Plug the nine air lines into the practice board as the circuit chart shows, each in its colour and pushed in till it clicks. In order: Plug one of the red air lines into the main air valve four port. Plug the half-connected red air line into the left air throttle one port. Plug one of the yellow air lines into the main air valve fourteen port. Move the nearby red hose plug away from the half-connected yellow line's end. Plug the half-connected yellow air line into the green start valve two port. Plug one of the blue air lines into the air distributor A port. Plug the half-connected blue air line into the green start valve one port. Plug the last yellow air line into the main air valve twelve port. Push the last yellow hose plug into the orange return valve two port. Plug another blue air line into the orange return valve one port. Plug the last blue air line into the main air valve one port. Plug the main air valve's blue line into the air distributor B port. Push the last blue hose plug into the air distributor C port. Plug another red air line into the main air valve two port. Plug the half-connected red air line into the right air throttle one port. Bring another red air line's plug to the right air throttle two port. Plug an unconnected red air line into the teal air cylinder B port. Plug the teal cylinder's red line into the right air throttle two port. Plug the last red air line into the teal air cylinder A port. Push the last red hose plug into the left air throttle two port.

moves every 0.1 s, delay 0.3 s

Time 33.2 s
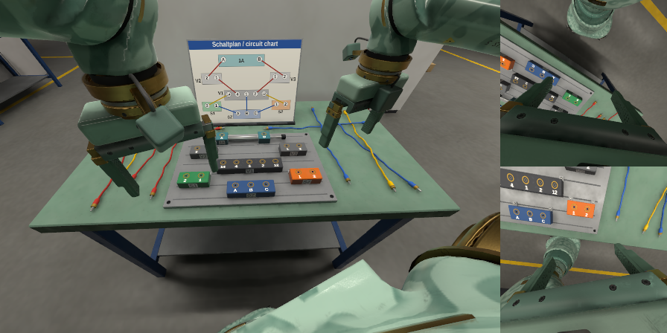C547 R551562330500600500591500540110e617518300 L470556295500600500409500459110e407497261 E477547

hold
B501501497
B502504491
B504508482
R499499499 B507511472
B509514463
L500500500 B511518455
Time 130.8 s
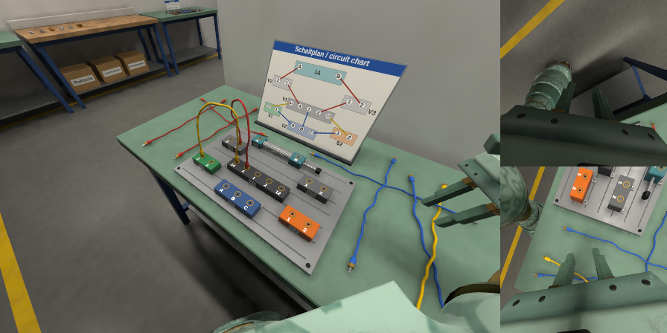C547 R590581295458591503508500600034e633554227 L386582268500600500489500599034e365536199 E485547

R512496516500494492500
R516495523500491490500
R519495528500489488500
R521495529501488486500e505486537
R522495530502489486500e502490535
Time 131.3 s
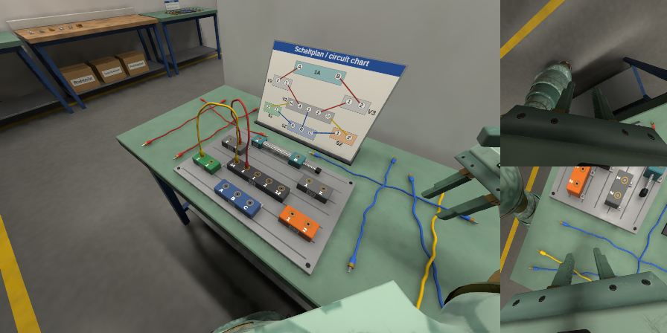C547 R595580302467594500499500600037e635549236 L386582268500600500489500599034e365536199 E485547

R522496531502489486500e500491533
R521497531503488486500
R521497532504488487500
R522498532504489487500
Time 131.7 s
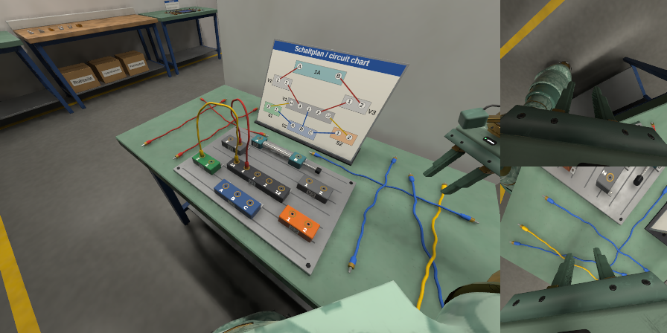C547 R604578315487599497481500598037e637543252 L386582268500600500489500599034e365536199 E485547

R522499532505489487500
R521499532506488487500
R521500532507488487500
R521503532507489487500
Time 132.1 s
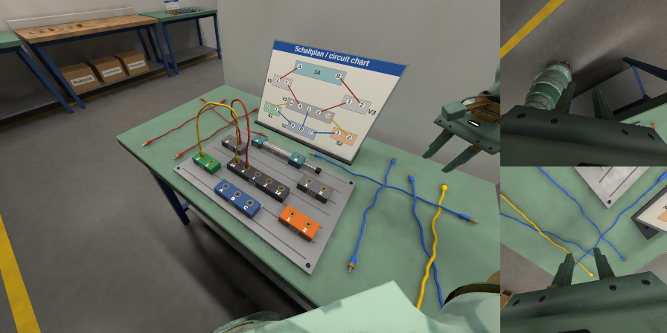C547 R613577330506600502464500593037e635540263 L386582268500600500489500599034e365536199 E485547

R519505531507489488500
R518508529508488488500
R518511528509488488500
R517514527509489489500
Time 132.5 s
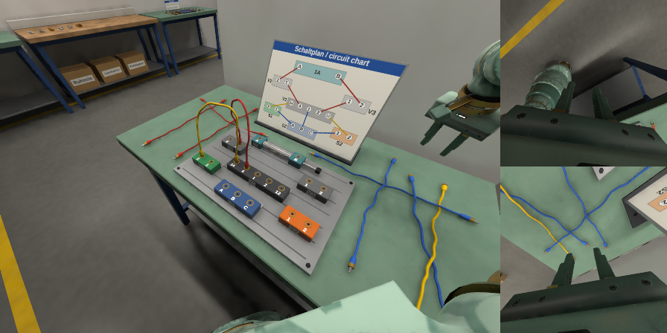C547 R621579344523596513448501585037e634538269 L386582268500600500489500599034e365536199 E485547

R515517526510488490500
R514520524510488490500
R514523522511489490500
R512525522511488491500
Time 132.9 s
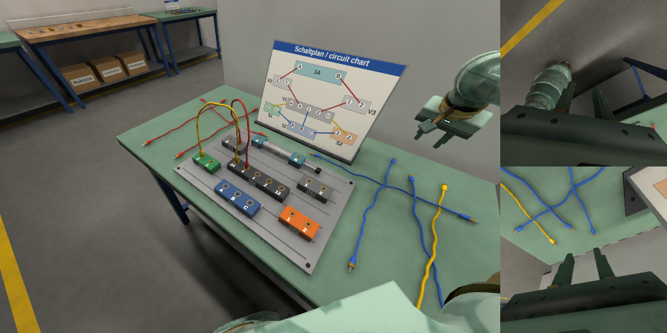C547 R628585357534589530433500574037e633538271 L386582268500600500489500599034e365536199 E485547

R512527521511488491500
R511529520512489492500
R509534517510490494500
R507537513508492495500
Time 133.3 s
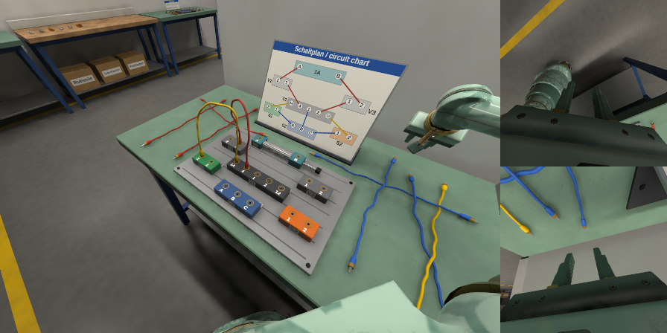C547 R634596367539578550421500561037e633540271 L386582268500600500489500599034e365536199 E485547

R504533507
R502525501502498499500
R500514499
R500504499
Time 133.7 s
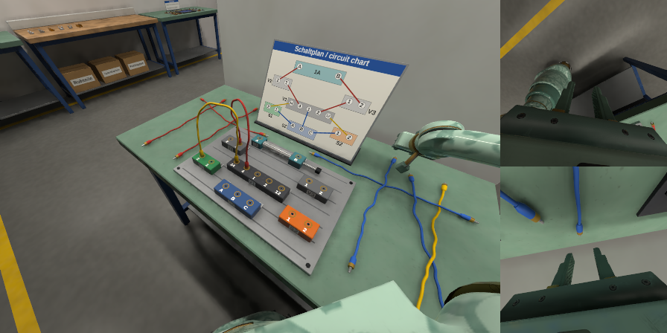C547 R637611373538569562414500552037e631541275 L386582268500600500489500599034e365536199 E485547

hold
hold
hold
R500502499500499500500
R500504500500498500500
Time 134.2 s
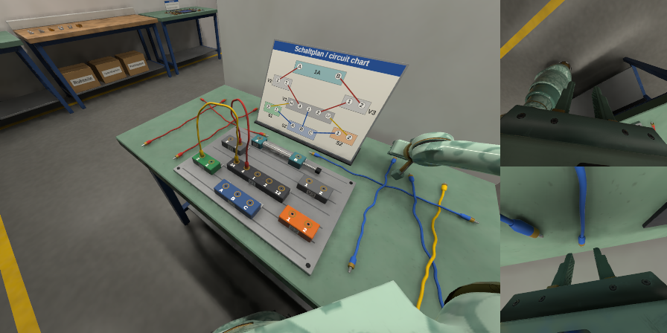C547 R637615373537568563414500551037e631541276 L386582268500600500489500599034e365536199 E485547

R500505500501498500500
R499504500501498500500
R499504500
R500505500500499500500
R501505500
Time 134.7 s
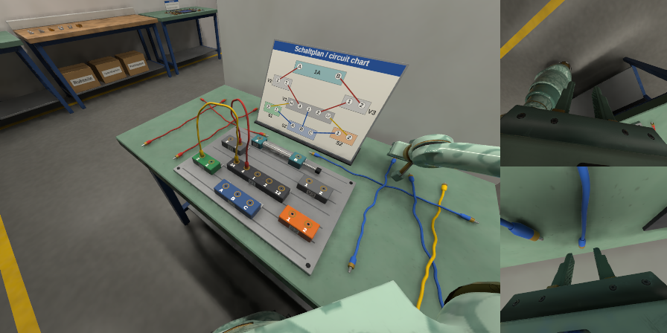C547 R637617372536568564413500549037e631542276 L386582268500600500489500599034e365536199 E485547

R500505500
R500504499
R500504499
R500505500
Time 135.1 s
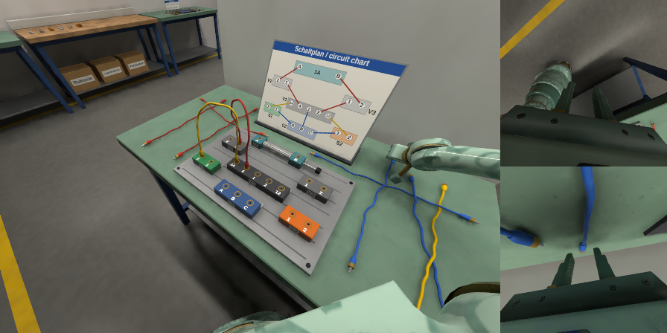C547 R637619373535568565412500548037e630542277 L386582268500600500489500599034e365536199 E485547

R500505500
R500505500
R500505500
R500505499
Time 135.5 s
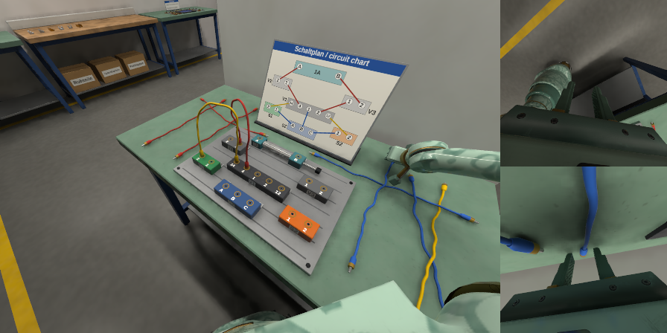C547 R636621373535568565412500548037e630543278 L386582268500600500489500599034e365536199 E485547

R500500500
hold
hold
hold
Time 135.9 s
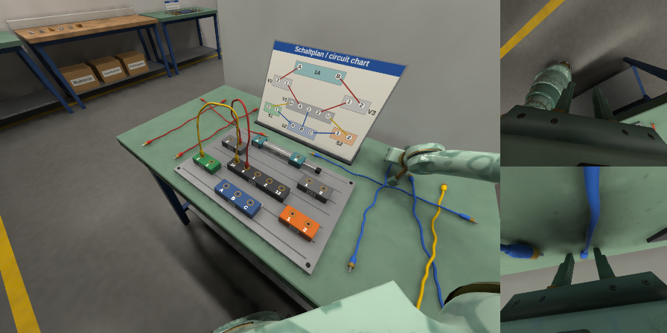C547 R637622373535567565412500548037e630543279 L386582268500600500489500599034e366536200 E485547

hold
hold
R500500499500500500463
hold
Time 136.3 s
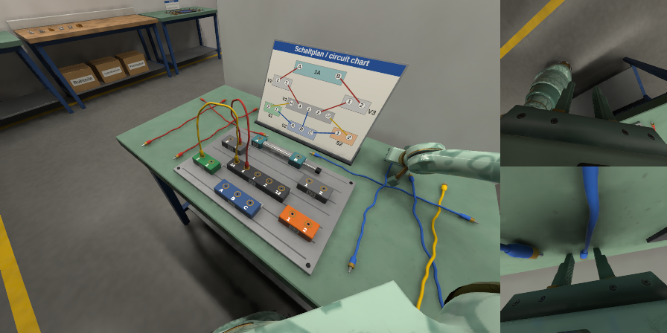C547 R636622373535568565412500548037e630543279 L386582268500600500489500599034e365536199 E485547

hold
hold
hold
hold
hold
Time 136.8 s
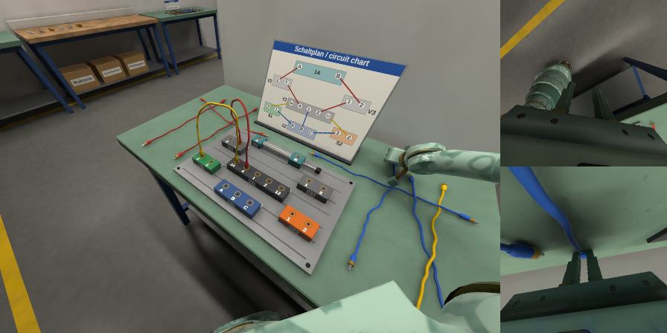C547 R636622372535568565412500548013e630543279 L386582268500600500489500599034e365536199 E485547

hold
hold
R501500500
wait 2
R500499500
R500489499497500502500
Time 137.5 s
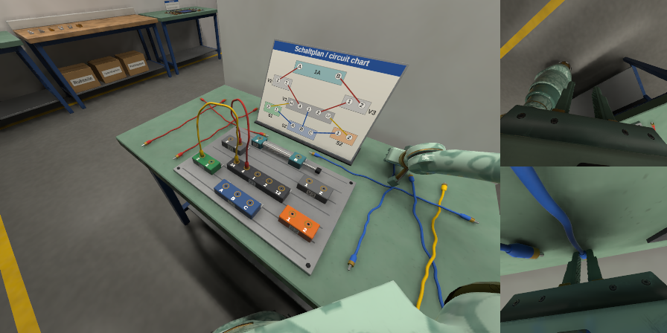C547 R637622373535568565412500548013e630543279 L386582268500600500489500599034e365536199 E485547

R498478498493499503500
R489472497491496504500
R478471495491492505500
R468474494490488505500
R461477493490485504500
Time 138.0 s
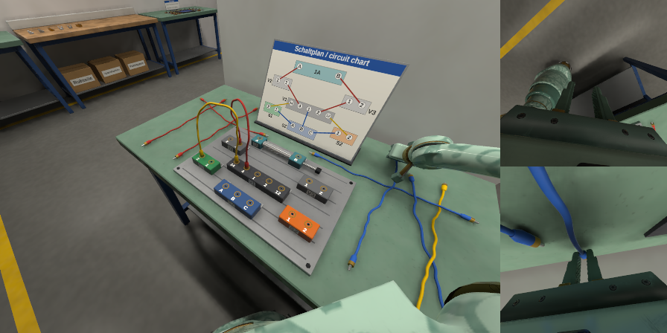C547 R636616372532573560412501547013e631541275 L386582268500600500489500599034e365536199 E485547

R458478493491484503500
R458478492491484503500
R458477492490484502500
R459477492490484501500
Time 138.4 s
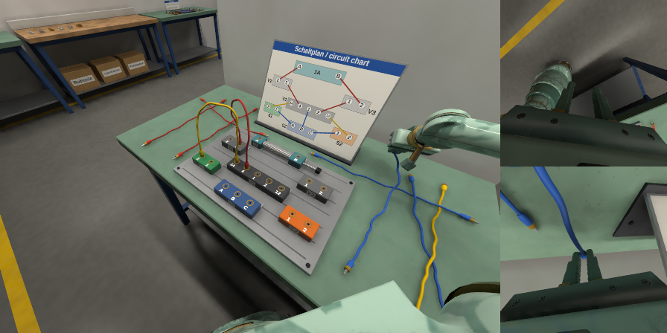C547 R621605369517583554404500529013e632540273 L386582268500600500489500599034e365536199 E485547

R459477492490484501500
R459478492490483500500
R460478492490483499500
R460477491490484499500
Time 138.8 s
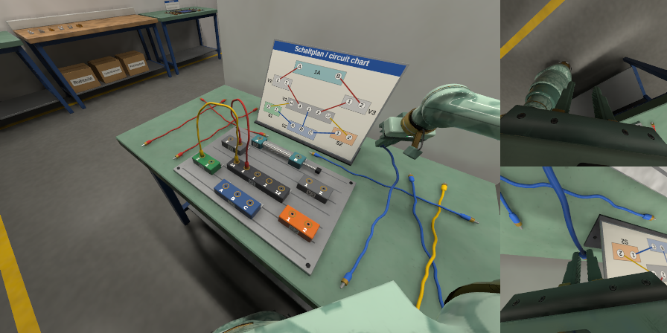C547 R603595366503590543400500505013e631538277 L386582268500600500489500599034e365536199 E485547

R461477491490485498500e488488524
R461477491490484498500e485485526
R461477491490484497500e483484528
R462477491491484496500
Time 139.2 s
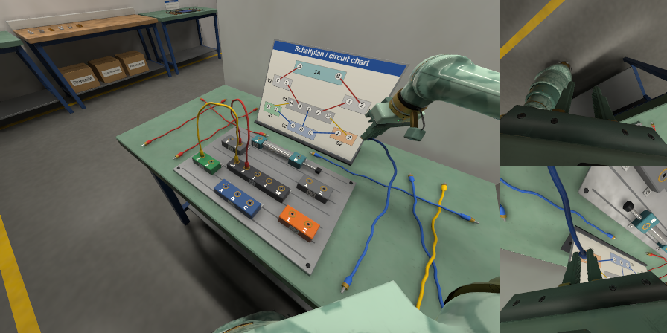C547 R585585362494596529402500480013e626535286 L386582268500600500489500599034e365536199 E485547

R463479492492484496500
R464482491493484496500
R466485491494483497500
R468489492495483497500
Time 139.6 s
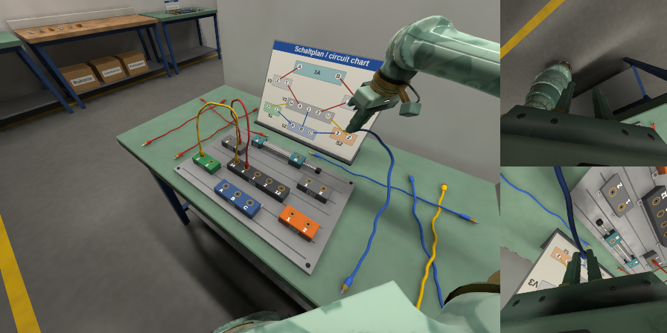C547 R568575358494599514410501456013e618528297 L386582268500600500489500599034e365536199 E485547

R469493492496483497500
R470495492497482497500
R471498491498482498500e482492512
R472500491498482498500
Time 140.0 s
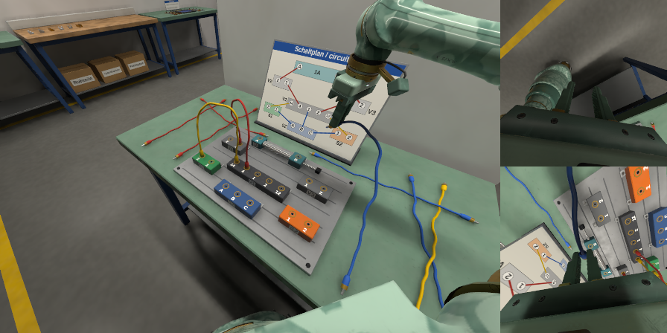C547 R553569354497600504424500435013e608523306 L386582268500600500489500599034e365536199 E485547

R473501492499482499500
R473502492499482499500
R473503492499481499500
R474503492500481499500
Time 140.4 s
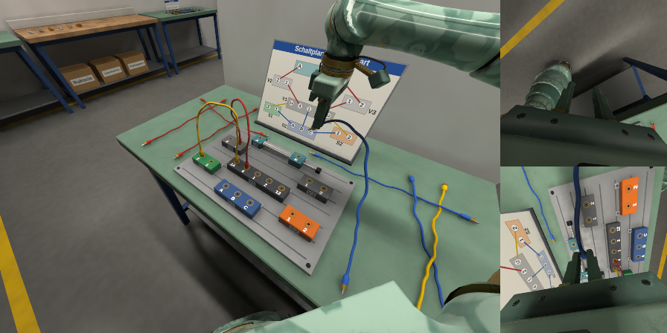C547 R540568350500600500446500416013e600520311 L386582268500600500489500599034e365536199 E485547

R474503492500482498500
R474503492499482498500
R474504492499482497500
R474506492500482496500
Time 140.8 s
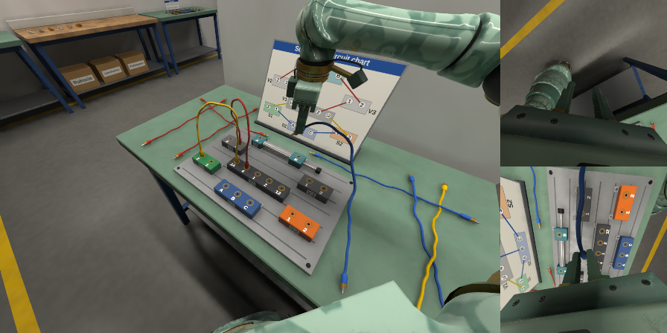C547 R528570346502600500472500404013e591521316 L386582268500600500489500599034e365536199 E485547

R475507493500483495500
R477508493500483494500
R478509493501483493500
R478510494502484492500
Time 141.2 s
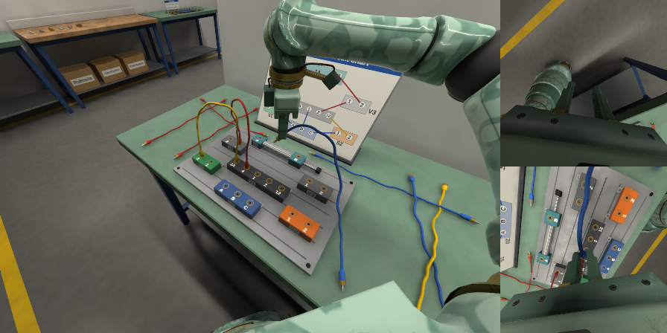C547 R516572343508600500500500400013e579522320 L386582268500600500489500599034e365536199 E485547

R479511494502484491500
R480512495503485490500
R481513496504486490500
R482514496505486489500
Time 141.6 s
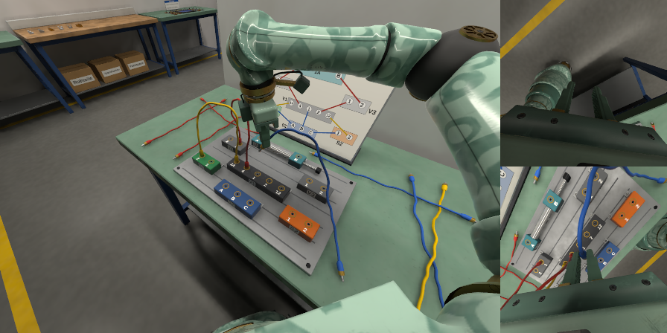C547 R506577340518598505525500403013e565523323 L386582268500600500489500599034e365536199 E485547

R482514496505486489500
R482513496506486489500
R482513497507486490500
R481514497508486490500
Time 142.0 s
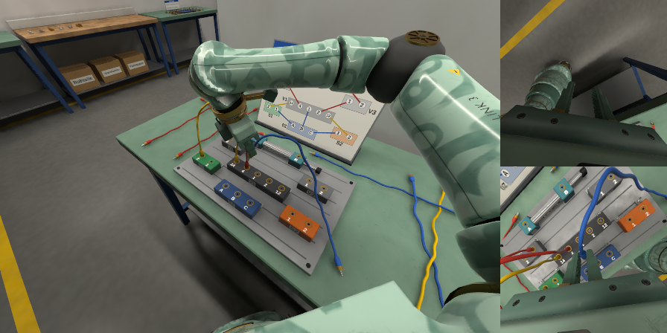C547 R497583338532593516546500411013e550525323 L386582268500600500489500599034e365536199 E485547

R481514496508487490500
R481513497508487491500
R481515497508486492500
R483518497508487492500
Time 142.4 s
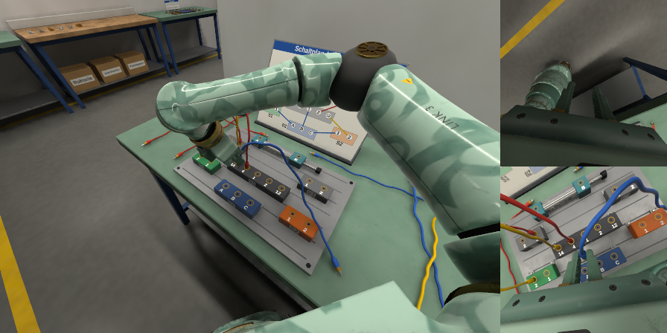C547 R489590336541585534564500423013e536528321 L386582268500600500489500599034e365536199 E485547

R488519498506492495500
R494518499503496498500
R499511499
hold
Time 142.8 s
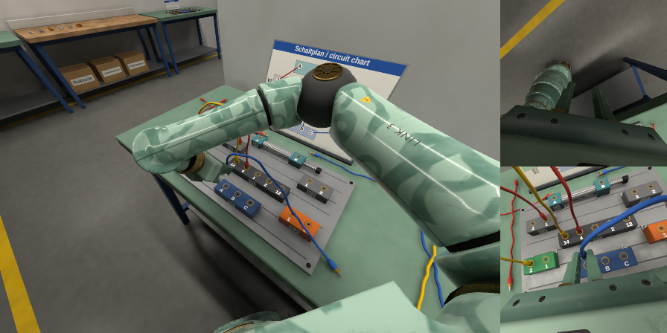C547 R481597334543574552578499437013e526535318 L386582268500600500489500599034e365536199 E485547

hold
R500500500
R500500500
hold
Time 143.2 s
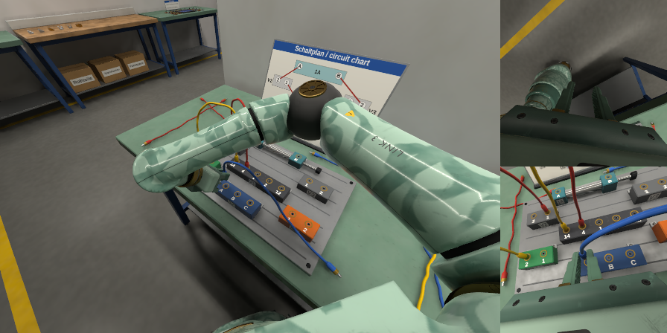C547 R480601334542573554579500439013e525538317 L386582268500600500489500599034e365536199 E485547

hold
hold
R500502499
R500504498
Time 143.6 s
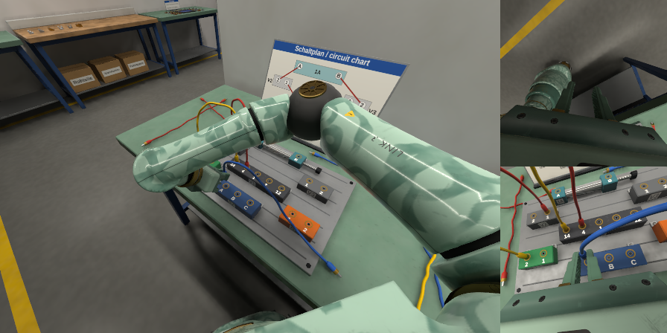C547 R480601334542573553579500438013e525538317 L386582268500600500489500599034e365536199 E485547

R499504498
R499504498
R500505497499500500500
R500505497
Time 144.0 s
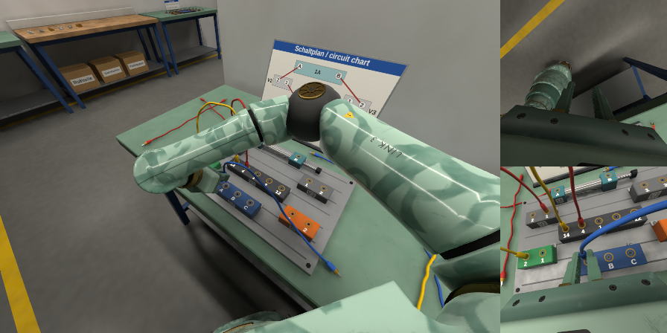C547 R480603334542573553579500438013e525539317 L386582268500600500489500599034e365536199 E485547

R500504499
R500504499
R500505499
R500505500
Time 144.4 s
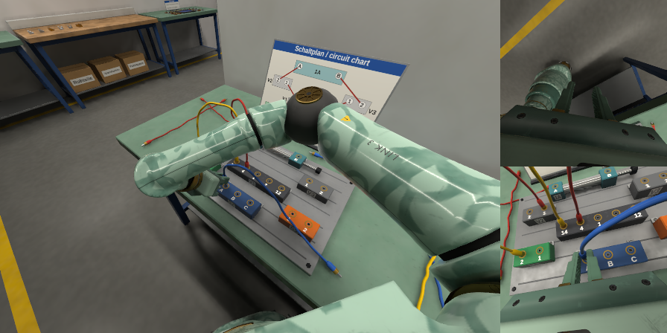C547 R480605333542574553579499438013e524541317 L386582268500600500489500599034e365536199 E485547

R500506500
R499506499
hold
hold
